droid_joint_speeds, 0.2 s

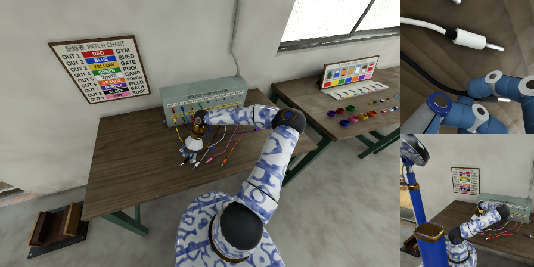R joints 57 67 78 116 -52 61 -73, 430 62 29, -16 32 -93, -44 83 36, 16, tips 0 28 100, 9 3 132, -9 3 132. Torso joints 483. Base. Camera 15 128 705, 63 -19 -75, -29 -96 0

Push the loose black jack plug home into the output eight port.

[0.32, -0.31, 0.32, -0.01, 0.36, 0.07, 0.33, 1.00, 0.000, 0.000, 0.000, 0.000, 0.000, 0.000, 0.000, 0.000, 0.000, -0.003, 0.000, 0.000, 0.00]
